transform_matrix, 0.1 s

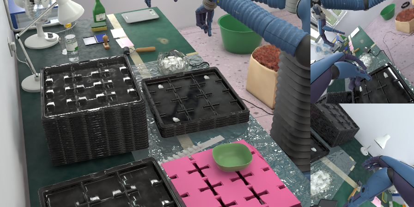R 750 -362 1123, 0 0 -100, 100 0 0, 116, tips 15 -27 139, 23 111 142, 6 111 142, -11 112 137. L 649 -25 1079, -1 8 -100, -13 99 8, 0, tips 20 -34 144, 23 -72 142, 5 -24 101, -8 -21 90. Camera 1358 1659 1919, -21 -81 -55, -95 29 -6
right matrix: 0.000 1.000 -0.002 0.750 1.000 0.000 -0.001 -0.362 -0.001 -0.002 -1.000 1.123; gripper: 0.116; thumb: 0.015 -0.027 0.139; index: 0.023 0.111 0.142; middle: 0.006 0.111 0.142; ring: -0.011 0.112 0.137
left matrix: -0.991 -0.132 -0.009 0.649 -0.132 0.988 0.083 -0.025 -0.002 0.084 -0.996 1.079; gripper: 0.000; thumb: 0.020 -0.034 0.144; index: 0.023 -0.072 0.142; middle: 0.005 -0.024 0.101; ring: -0.008 -0.021 0.090

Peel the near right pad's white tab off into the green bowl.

right matrix: 0.000 1.000 -0.001 0.750 1.000 0.000 -0.002 -0.361 -0.002 -0.001 -1.000 1.123
left matrix: -0.991 -0.132 -0.009 0.647 -0.132 0.988 0.082 -0.032 -0.002 0.082 -0.997 1.037; gripper: 0.001; middle: 0.005 -0.024 0.100
